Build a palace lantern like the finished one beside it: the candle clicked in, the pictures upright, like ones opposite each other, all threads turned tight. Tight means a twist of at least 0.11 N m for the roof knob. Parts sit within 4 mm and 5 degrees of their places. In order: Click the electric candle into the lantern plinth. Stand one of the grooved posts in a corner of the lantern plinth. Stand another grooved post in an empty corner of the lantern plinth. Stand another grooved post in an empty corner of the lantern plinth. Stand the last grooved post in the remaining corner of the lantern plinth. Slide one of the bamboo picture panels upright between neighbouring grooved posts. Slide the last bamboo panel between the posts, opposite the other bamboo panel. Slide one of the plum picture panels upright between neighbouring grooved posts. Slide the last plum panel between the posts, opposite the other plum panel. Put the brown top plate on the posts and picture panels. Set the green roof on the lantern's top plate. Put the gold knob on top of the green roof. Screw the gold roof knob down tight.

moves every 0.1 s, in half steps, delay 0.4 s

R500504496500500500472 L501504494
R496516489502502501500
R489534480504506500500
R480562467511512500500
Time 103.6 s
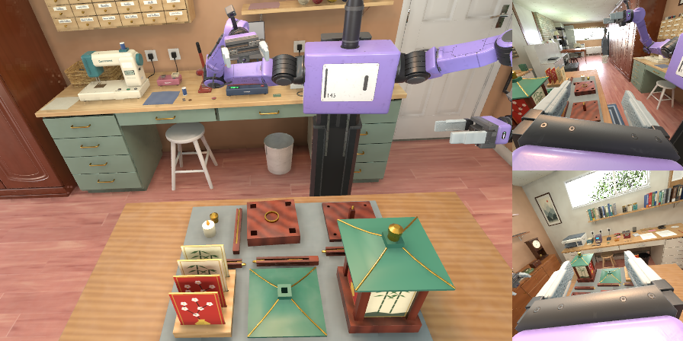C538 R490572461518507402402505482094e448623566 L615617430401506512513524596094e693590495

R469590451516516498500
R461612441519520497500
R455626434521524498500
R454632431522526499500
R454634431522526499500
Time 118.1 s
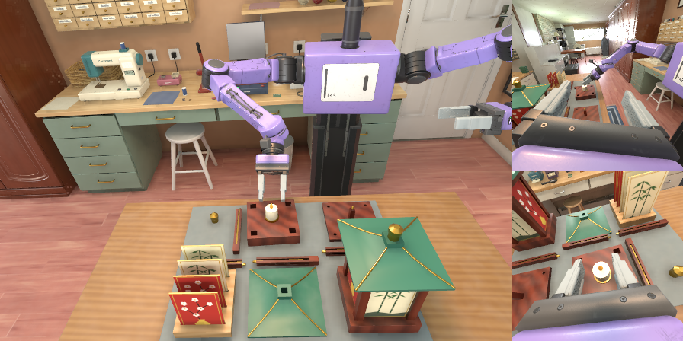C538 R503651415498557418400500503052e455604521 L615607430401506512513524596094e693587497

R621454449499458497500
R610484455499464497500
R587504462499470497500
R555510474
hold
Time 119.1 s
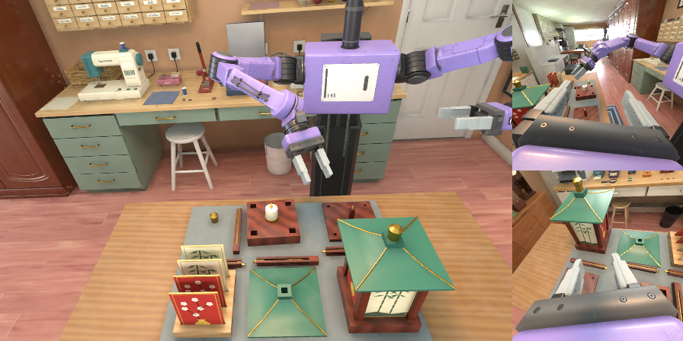C538 R532632404531556423407501463052e465597509 L615607430401506512513524596094e693587497

L501504492
L503504488
L501506487
hold
L500504489
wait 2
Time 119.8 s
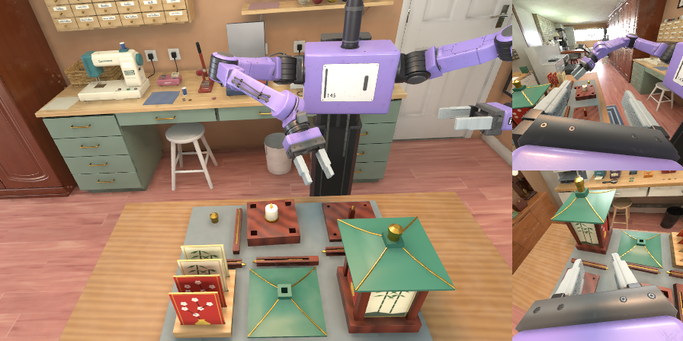C538 R532632404531556423407501463052e465597509 L615607430401506512513524596094e693587496

hold
B500500498
B500500492
B500500483
B500500473
R495502496 B500500465
L497502492 B500500456
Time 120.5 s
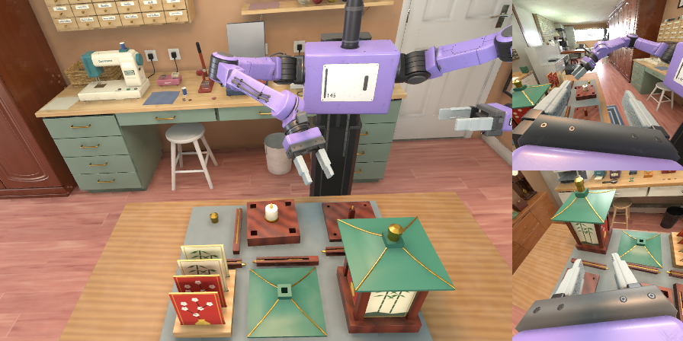C538 R532632404531556423407501463052e465597510 L615608429401506512513524596094e692587495

R495502496 B500500448
R495502496 B500500440
B500500434
R496502498 L500502496 B502500424
R495504498500500500500 B502500418
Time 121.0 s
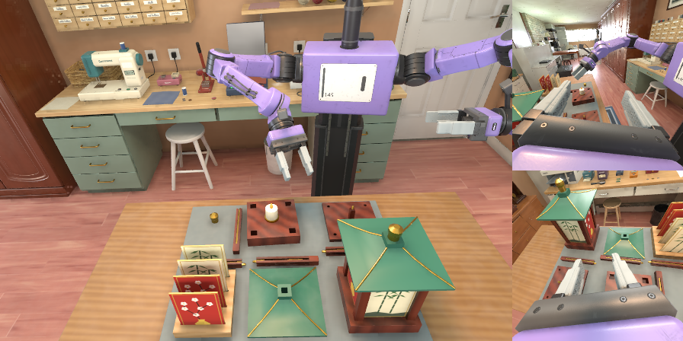C538 R511632413521556419403501476052e459597526 L597608426403506525526524594094e683587482

L493504490 B501500415
B500500414
B499500413
B499500411
B499500410
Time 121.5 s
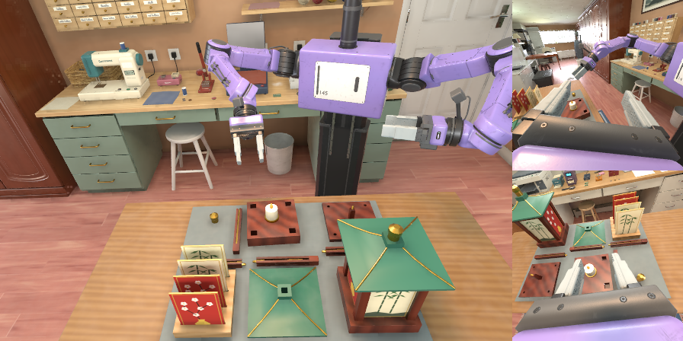C538 R479632432502556417400501498052e453597558 L566608426411506546546524586094e659587459

R500500496 B500500410
B499500412
B500500415
L534498487 B500500418
B500500423
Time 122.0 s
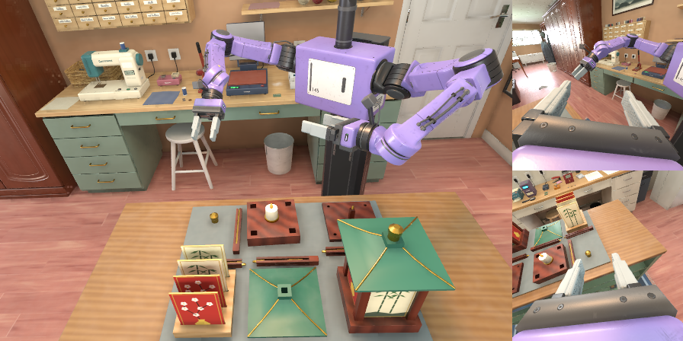C538 R442633471477555420404502529052e458596598 L522608439429507571570524567094e625587441

L517502486 B499500428
R496508494 L494504493 B500500434
L484504502501502498500 B500500440
R488512503 B500500447
R494508499 L491502500 B500500455
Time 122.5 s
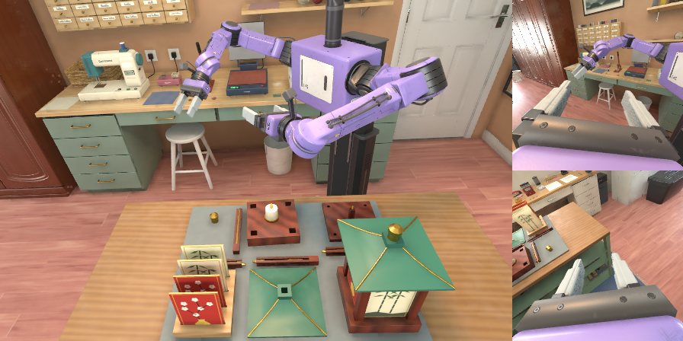C538 R425631513455555430416500554052e473594629 L493607460452506588586525545094e595589433

B501500464
R510498483 B500500473
L509502480 B500500483
R504502486 L504502486 B500500492
R498506495 B503500498
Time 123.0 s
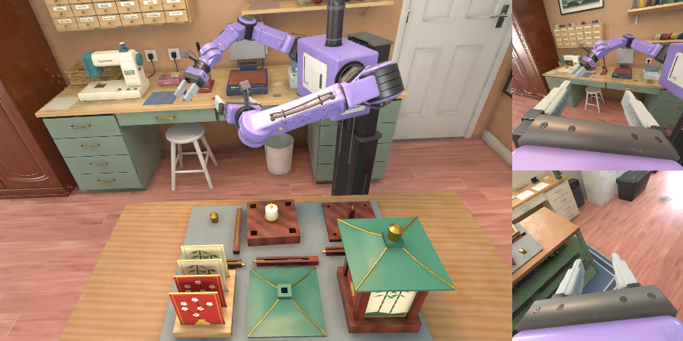C538 R415633546443555439428502569052e487594648 L472608481470507595593524527094e571589433

B509500500
B518500500
B528500501
B536500501
B543500501
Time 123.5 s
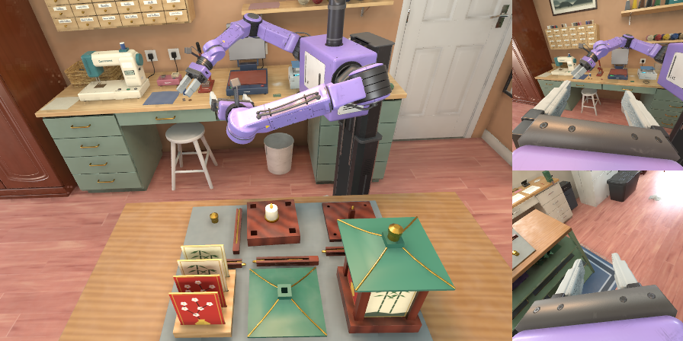C538 R415632552440555442431501573052e488594650 L470608484474506596594524523094e566590433

B550500500
B557500500
L495502496 B563500500
B567500500
B571500501
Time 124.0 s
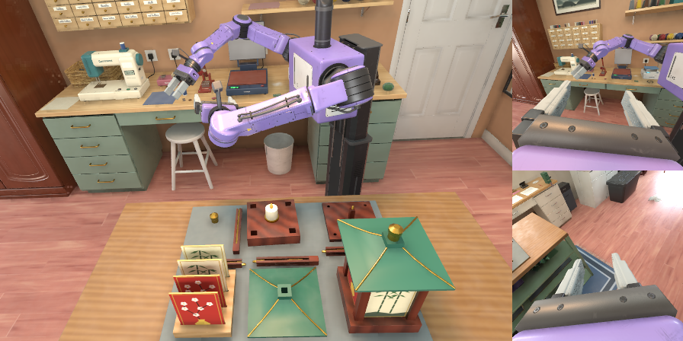C538 R400632547440555442431501572052e470594645 L454608479474506596594524524094e549590428

B574500501
B577500501
B577500500
B577500500
B576500501
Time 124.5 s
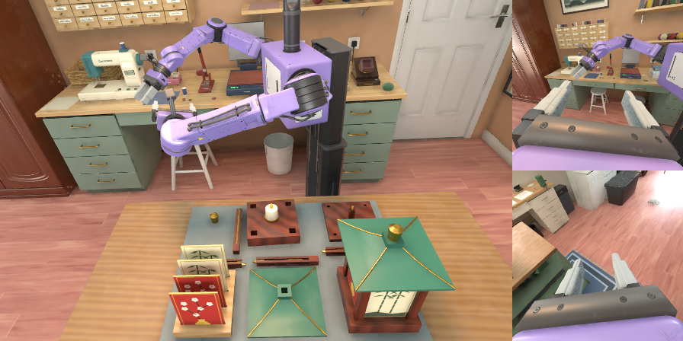C538 R364632537440555442431501572052e437594636 L419608469474506596594524524094e516590420

B575500501
B571500501
B567500500
B562500501
B557500500
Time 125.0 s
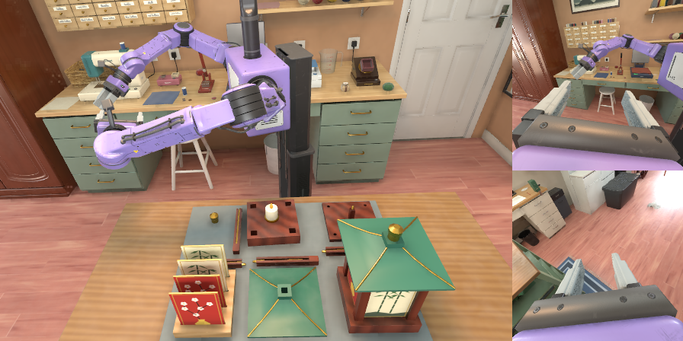C538 R331632528440555442431501572052e400594626 L385608460474506596594524524094e479590410

B550500500
B543500501
B536501506
B528501505
B519501500
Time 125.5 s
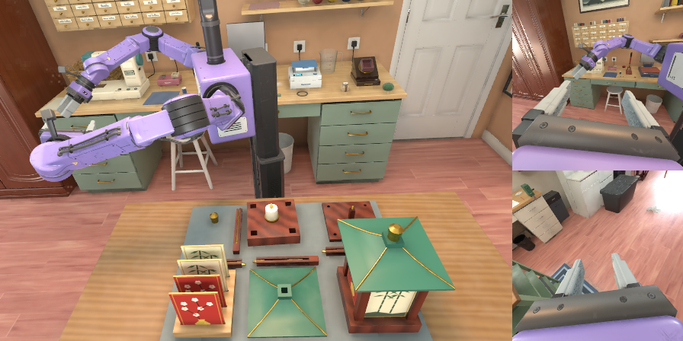C538 R298632519440556443431501573052e371594619 L352608451475506597594524523094e449590402

B510500495
R503500519 B502500497
B499500503
L507504485502498501500 B499500512
L500506485 B500500520
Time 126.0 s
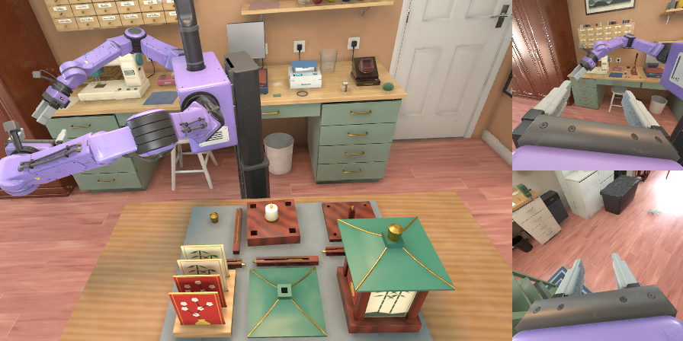C538 R285633513441556442430501571052e359596619 L340608445473506596594524525094e436587400

B500500527
R495506498 L495504496 B500500532
R502502501 B500500538
B500500544
R504500495500498500500 B500500550
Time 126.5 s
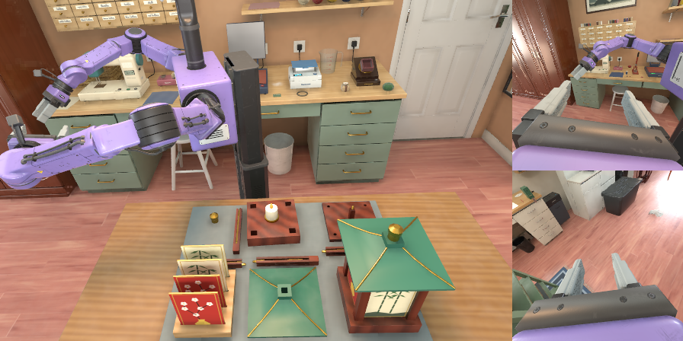C538 R286632507443556439427501569052e356596615 L344608442469506595593524529094e442587399

B500500555
B500500560
L501504498 B500500565
B500500569
R503500499 B500500574
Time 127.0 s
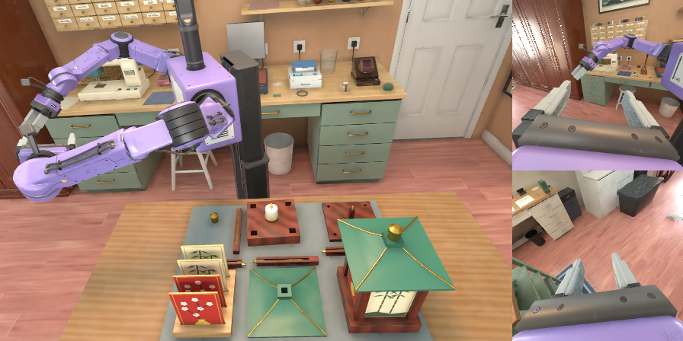C538 R292632481454556431417501556052e343596599 L359608426454506589587524543094e463587399

R502502496 B500501578
B500501581
B500501583
L503502499 B500501586
B500501589
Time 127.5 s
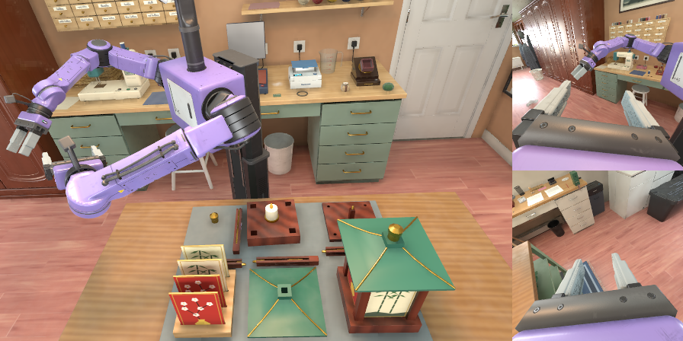C538 R306632448470556422407501536052e329596570 L383608408436506577576524561094e494587406

B499501591
B499501592
B500501593
R483520475 B501501593
B500500593
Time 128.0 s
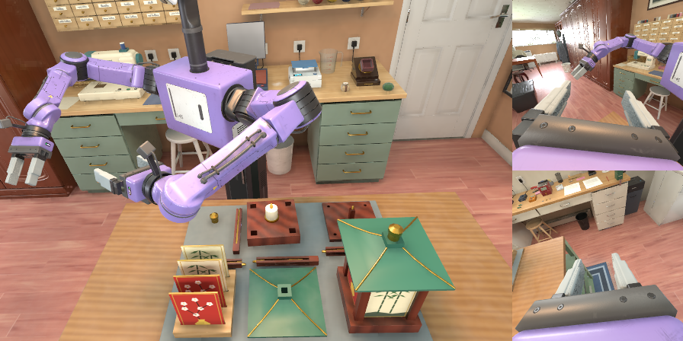C538 R338631410494555417400501507052e323597529 L424607395416506555554525580094e527587423

B501501596
L508496501 B500502594
L504502491500498500500 B499501591
B499501588
B499501586
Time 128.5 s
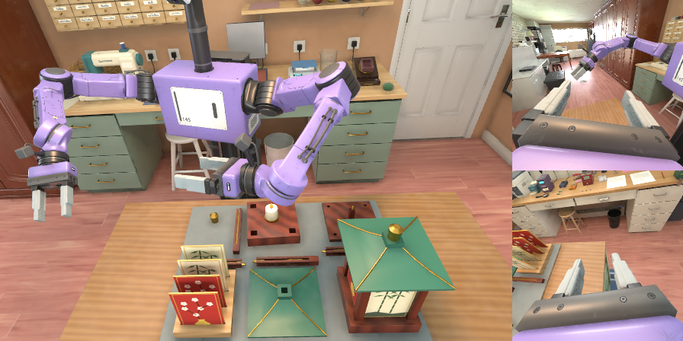C538 R380633377521556420403501475052e330597487 L465608391404506526526524593094e555587450

B499501583
B499501579
B499501577
L502502490 B499501572
R497504492 B499501568
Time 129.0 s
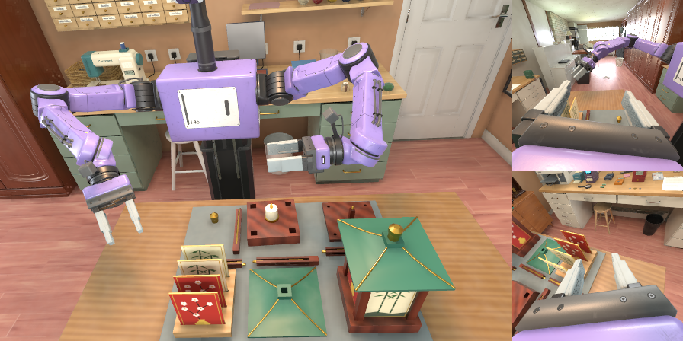C538 R435632362547556431417501444052e348597451 L511608403401506491493524597094e573587485

B499501563
L502502495 B499501558
B500501551
R500502496 L502502495 B501502544
R499504493 B501502538
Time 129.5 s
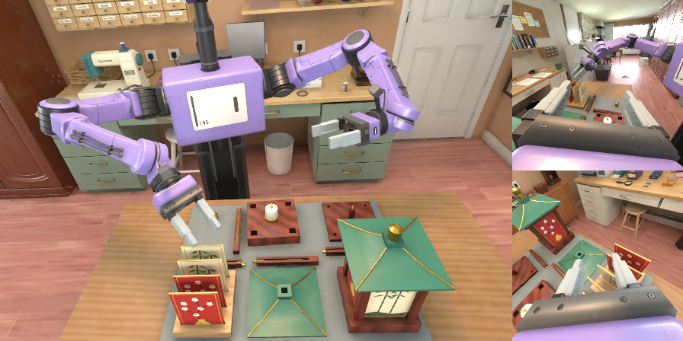C538 R473632363561555444432501427052e370597428 L538608420405506469471524593094e580587516

R498504490 L503504488 B499502534
R498502495500500500500 B499502530
B499502525
B499502519
R499504493 L504504491 B499502511
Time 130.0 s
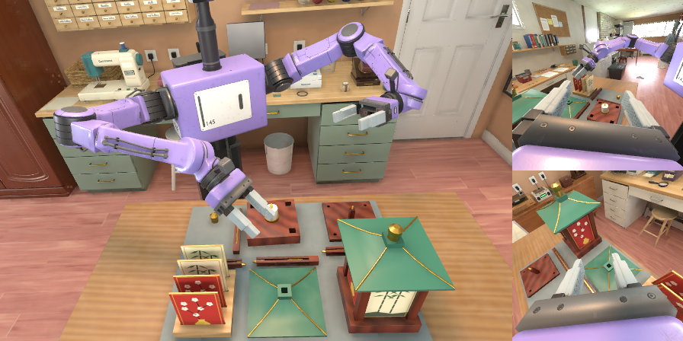C538 R502632368570556455446501416052e387597416 L556608436412506453455524586094e581587536

hold
L501502492
hold
hold
hold
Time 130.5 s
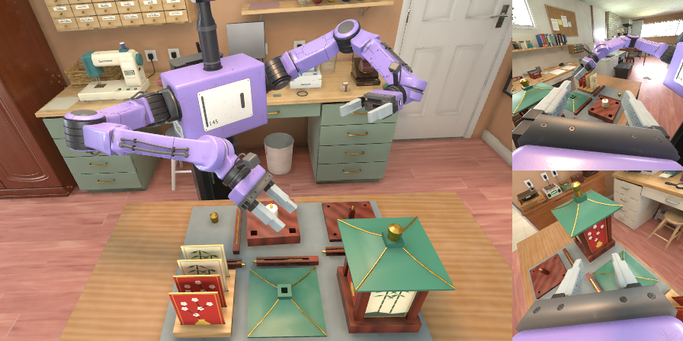C538 R510632372572555459450501413052e392597413 L560608443415506448450524583094e580587543

hold
hold
R518514499500494500492 L502504495 B500500500
R536526507500488500500
R563546515500480500500
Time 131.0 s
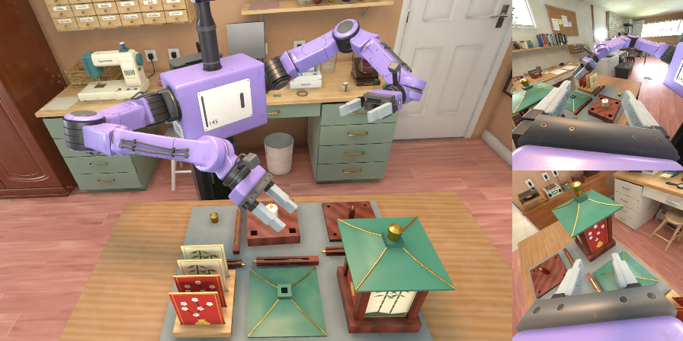C538 R510632372572555459450501413052e392597413 L560608443415506448450524583094e580587543

R587560521498474499500 L507502494
R603574524499468497500
R611580526499466497500
R615582527499464497500
R616582530499464497500
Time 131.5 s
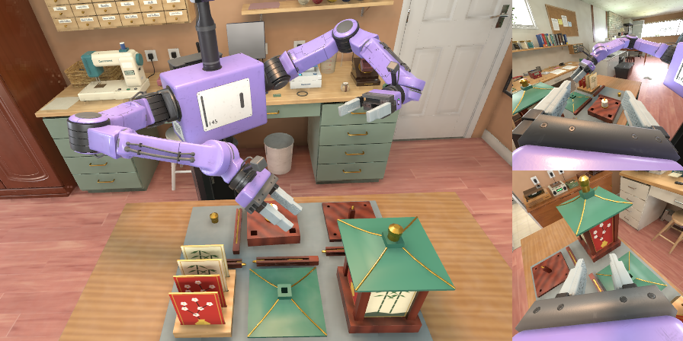C538 R519638375576555466459500409044e398599412 L560608443415506448450524583094e580587544

R618582531499462497500
R616584530499464497500
R609584525499466497500
R598582520499472497500
R578572511498480499500
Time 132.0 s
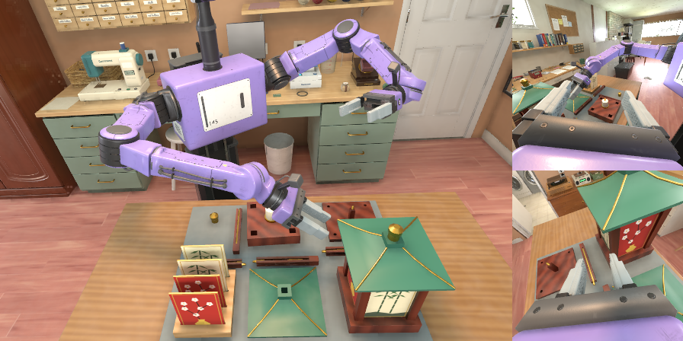C538 R538652381582554482479500402044e415610409 L560608443415506448450524583094e580587543

R557560504498486499500
R537540497
hold
hold
R507506490
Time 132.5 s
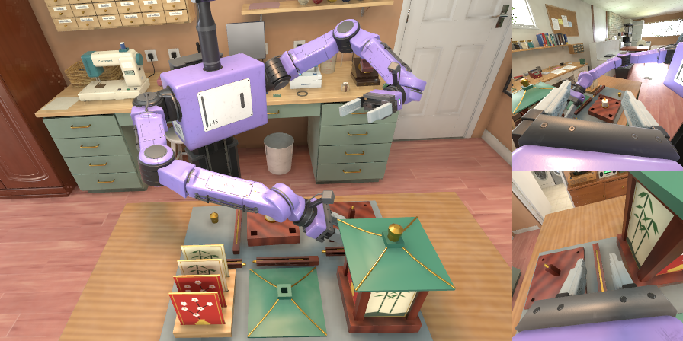C538 R554666386585553497497500400044e432627413 L560608443415506448450524583094e580587543

hold
hold
hold
R509514489
R514526489
R521540487
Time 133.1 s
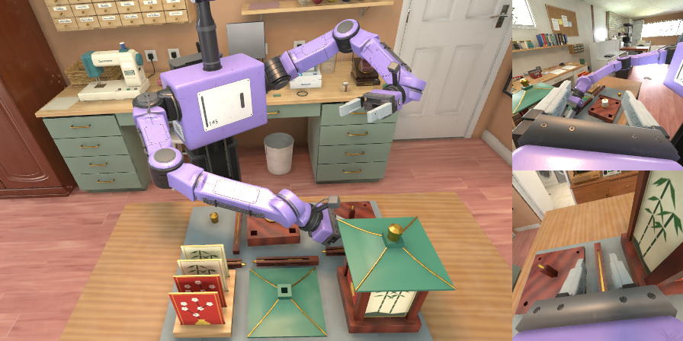C538 R556668387585553498498500400044e435629415 L560608443415506448450524583094e580587543

R527548488
R529552489
R527550488
R525542487
R521534487
hold
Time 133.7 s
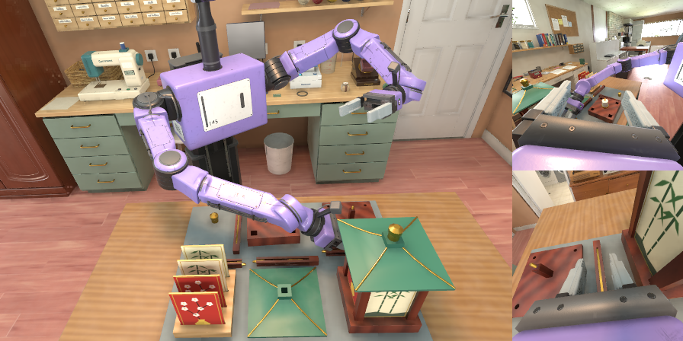C538 R559675387585553499498500400044e439633417 L560608443415506448450524583094e580587543

hold
hold
hold
R510506487500502500460
R510504487500500500460
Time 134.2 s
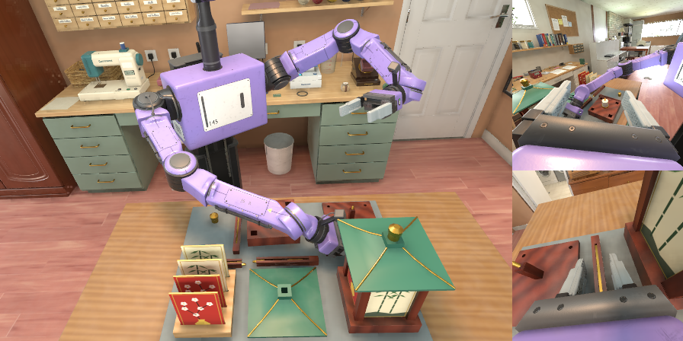C538 R561680387585553498498500400044e442637420 L560608443415506448450524583094e580587543

R510504487500500500460
R508504486500500500483
hold
hold
hold
R509502489
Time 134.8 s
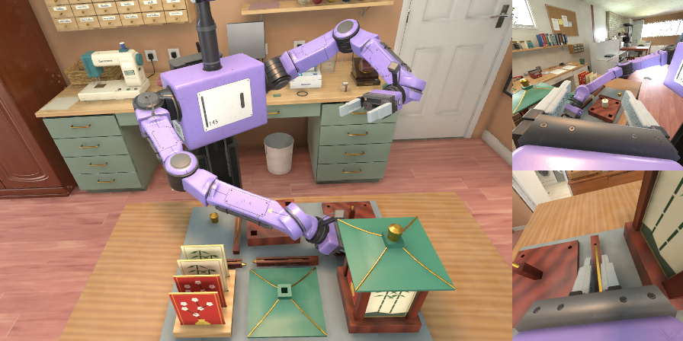C538 R561680387585553498498500400017e443637420 L560608443415506448450524583094e580587543

R509500489
R509490489
R508480488
R504464491503504503500
R498454495507508508500
R490452502515514515500
R483458510522520523500
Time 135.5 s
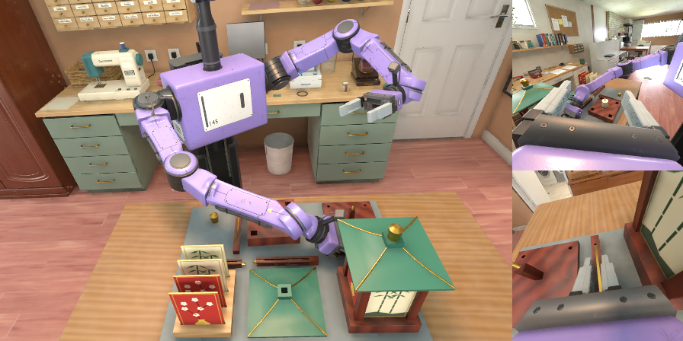C538 R561678387585553498498500400017e442636420 L560608443415506448450524583094e580587543

R474466515527526527500
R468472517530530531500
R465476519531532534500
R464476521533532534500
R463478525533532534500
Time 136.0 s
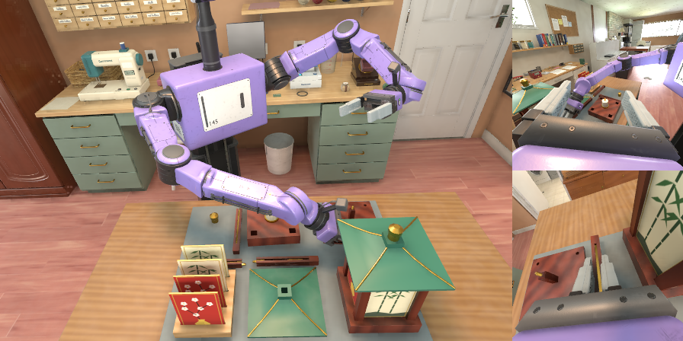C538 R557669390578562496486511401017e439625416 L560608443415506448450524583094e580587543

R462478527533530534500
R463478529533530534500
R462478531534530533500
R462478531534532533500
R459478532534532533500
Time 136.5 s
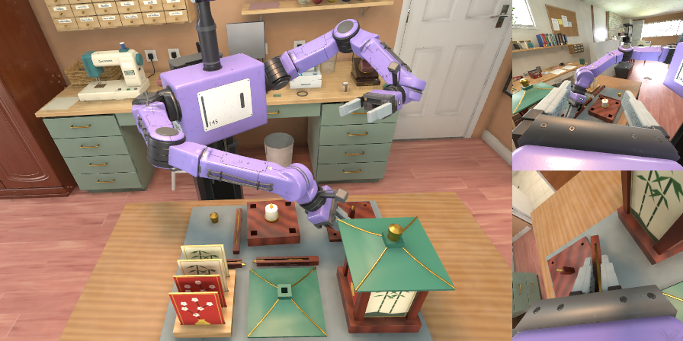C538 R550665394564577496465524409017e438611415 L560608443415506448450524583094e580587543

R459480532533532534500
R460480535533530534500e490438513
R460482535531530534500
R460482535531530534500
R460482535534532533500
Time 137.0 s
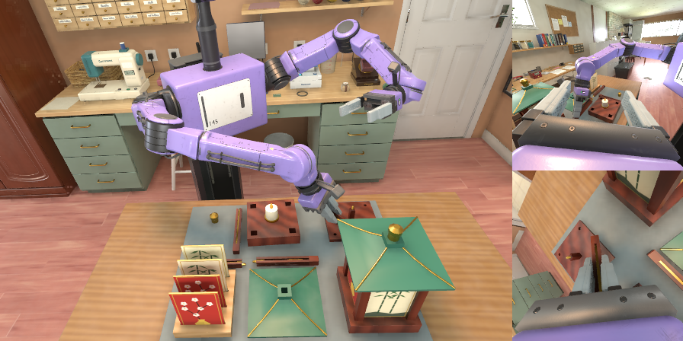C538 R541660402544590503440532427017e439603417 L560608443415506448450524583094e580587543

R460484537534532533500
R459486538534532533500
R459486538533530534500
R460486537533530534500
R460488537533530534500
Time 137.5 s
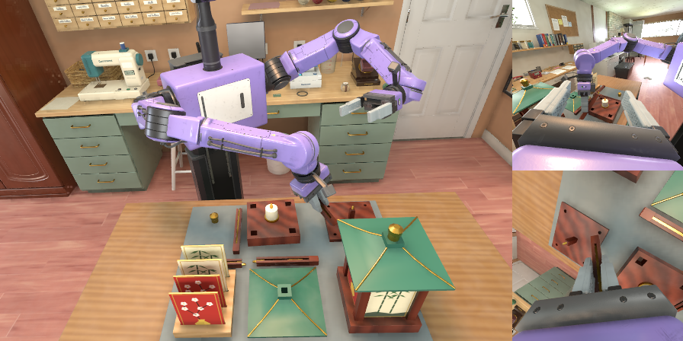C538 R532657409526595516420531448017e440597419 L560608443415506448450524583094e580587543

R459490538534530533500
R459490538532530532500
R459492538534532533500
R459494538532530532500
R462502536530528531500
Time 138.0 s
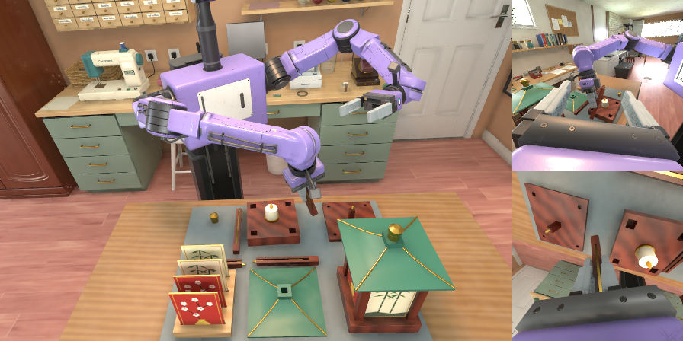C538 R524654418511594532406520471017e441595421 L560608443415506448450524583094e580587543

R466510531527524527500
R477520522521520522500
R485524513515514515500
R494520504
hold
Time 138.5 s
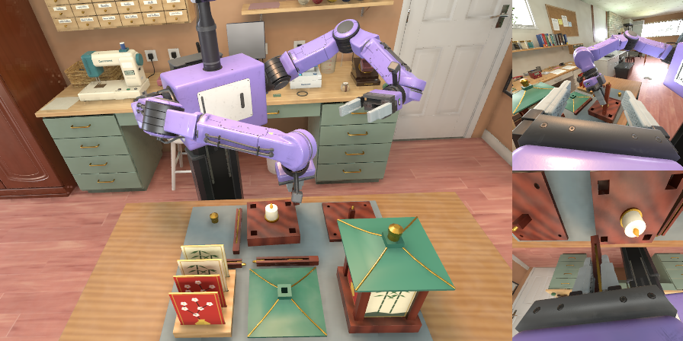C538 R516654425501587549400505492017e439595419 L560608443415506448450524583094e580587543

hold
hold
hold
R504508495
R506512496
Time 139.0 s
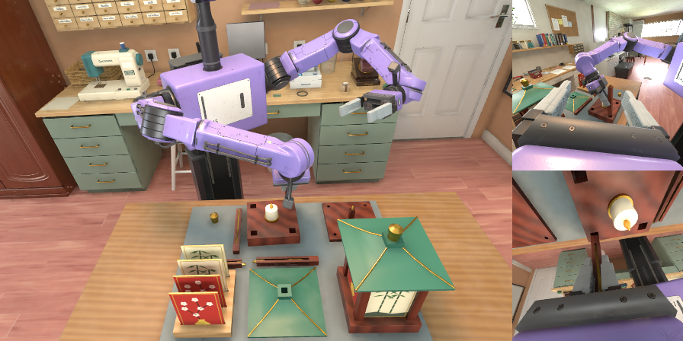C538 R514656427499585553400500497017e438597418 L560608443415506448450524583094e580587543

R506514496502500501500
R504514495
R504516495
R502520495
R504526495
R503534493
R505538494
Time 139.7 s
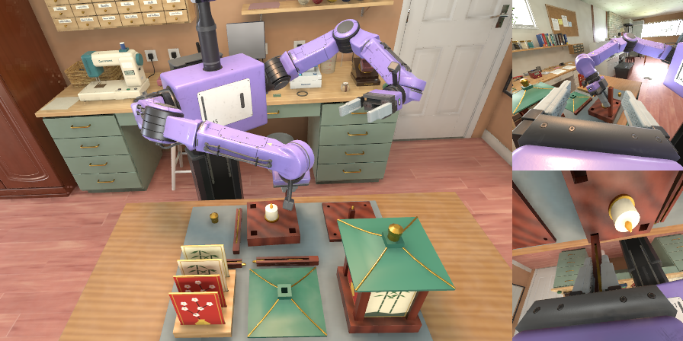C538 R514658428499585553400500497017e439598418 L560608443415506448450524583094e580587543

R505538494
R504528495
hold
hold
hold
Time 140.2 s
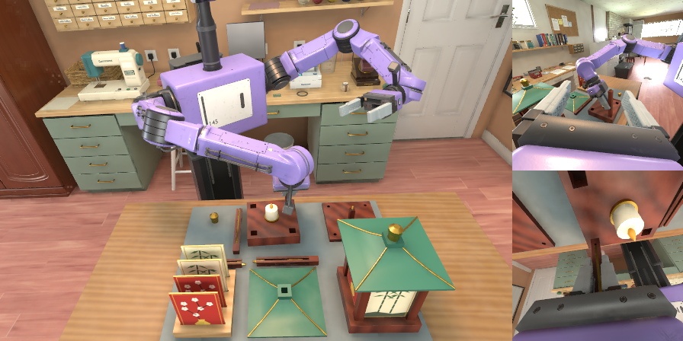C538 R514663428499585553400500497017e439601418 L560608443415506448450524583094e580587543

hold
R505508494500500500512
hold
hold
hold
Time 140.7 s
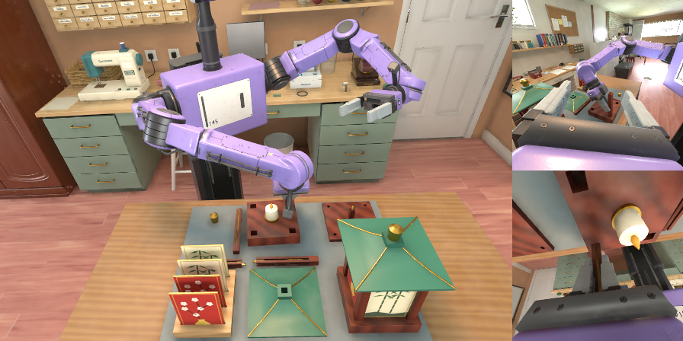C538 R514665428499585553400500497017e439601418 L560608443415506448450524583094e580587543

hold
R502502495
R503500493
R503490488
R504476482
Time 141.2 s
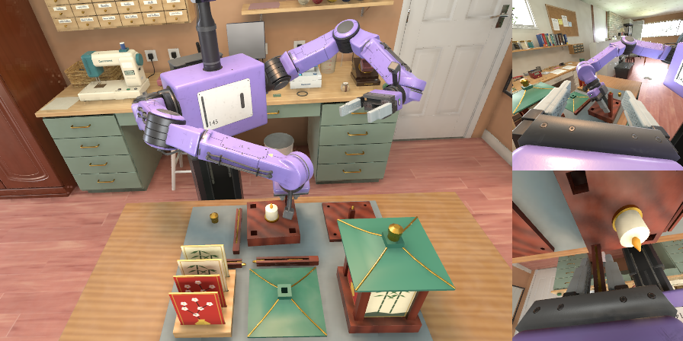C538 R514665428499585553400500497029e439602417 L560608443415506448450524583094e580587543

R502454470500498500500
R498438460500496500500
R485430445496488498500
R470432434493480497500
R454448422491470496500
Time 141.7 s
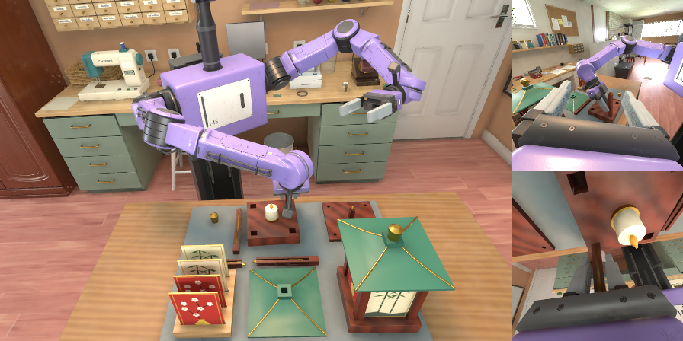C538 R514662426499585553400501497029e439600418 L560608443415506448450524583094e580587543

R444464416490462493500
R440482414488456492500
R441492417488452492500
R445500423487450494500
R448502426488450497500
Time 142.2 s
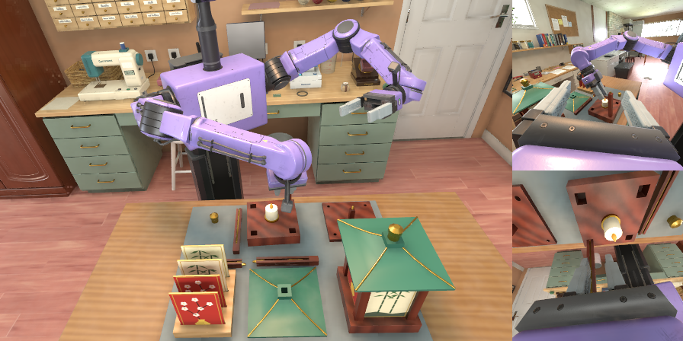C538 R508650415494587549401503484029e438595419 L560608443415506448450524583094e580587543

R450504430490450498500
R453504433490450498500
R455502434492448499500
R456502437493448501500
R458504437495448502500
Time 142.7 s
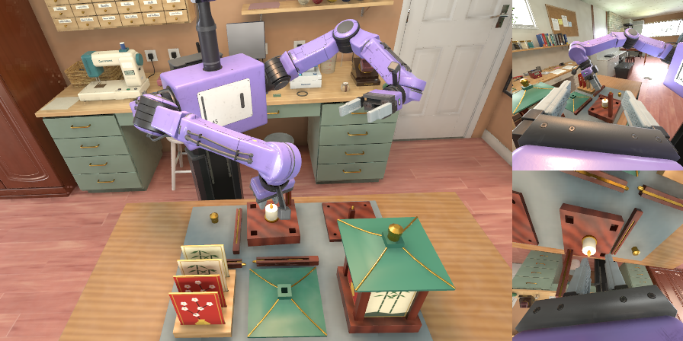C538 R496649402484591538411504454029e436592419 L560608443415506448450524583094e580587543

R459508440494448504500
R463512442496448505500
R464518444498448505500
R468524449499448508500
R470532454500448509500
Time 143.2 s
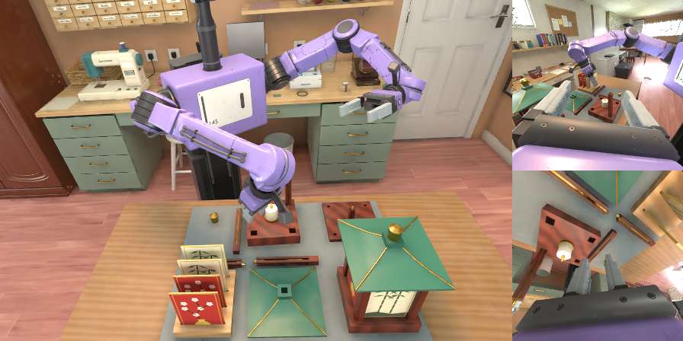C538 R486650390473593525434501425029e435591420 L560608443415506448450524583094e580587543

R477540459502450510500
R481546465501450512500
R486550472503450512500
R490554478505450513500
R492558483505456513500
